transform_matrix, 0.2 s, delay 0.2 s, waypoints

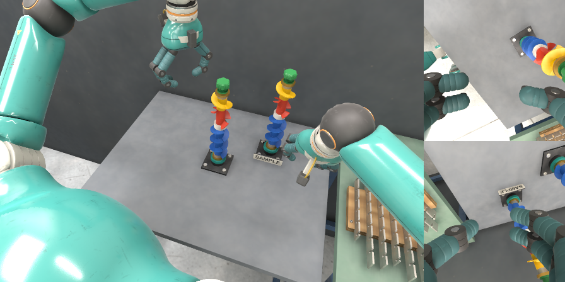R 486 -220 280, 46 20 -87, -10 98 17, 33, tips 0 -25 145, 12 25 147, -12 24 146. L 456 92 378, -1 1 -100, 93 -37 -2, 47, tips 0 32 129, 12 -32 130, -12 -31 131. Base. Camera 16 -261 763, 59 36 -72, 55 -84 3
right matrix: -0.882 -0.102 0.460 0.486 -0.010 0.980 0.198 -0.220 -0.471 0.171 -0.866 0.280; gripper: 0.033; thumb: 0.000 -0.025 0.145; index: 0.012 0.025 0.147; middle: -0.012 0.024 0.146
left matrix: 0.367 0.930 -0.012 0.456 0.930 -0.367 0.015 0.092 0.009 -0.016 -1.000 0.378; gripper: 0.047; thumb: 0.000 0.032 0.129; index: 0.012 -0.032 0.130; middle: -0.012 -0.031 0.131
base: 0.000 0.000 0.000

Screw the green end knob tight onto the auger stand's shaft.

done
